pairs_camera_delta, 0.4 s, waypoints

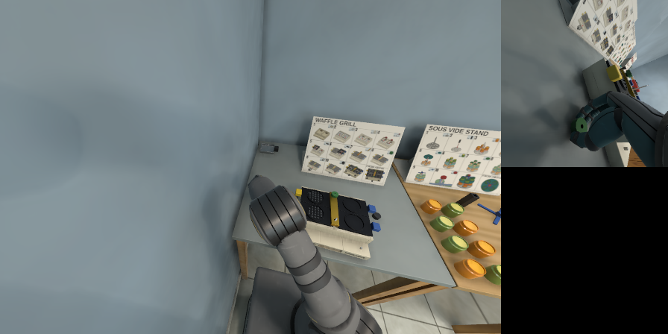R 138 199 757, 5 83 56, 97 -17 17, 19, tips 12 22 104, 20 53 106, 5 54 105. Base. Camera 694, 0 -70 -71

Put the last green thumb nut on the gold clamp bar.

position x=+1 y=-21 z=-21 grip=-15 thumb thumb_x=+3 thumb_y=+28 thumb_z=-11 index index_x=-3 index_y=-16 index_z=-6 middle middle_x=+0 middle_y=-14 middle_z=-6 | base forward=+0 left=+0 turn_left=+0.0
